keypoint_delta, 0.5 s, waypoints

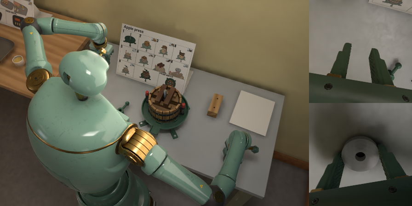R 335 1240 485, 0 100 0, 12 0 -99, 56. L -285 1077 969, 0 100 0, 92 0 -39, 31. Base. Camera 2015, -2 84 55, 100 2 0

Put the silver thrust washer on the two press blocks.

R458407530501499491498499511 L500500500
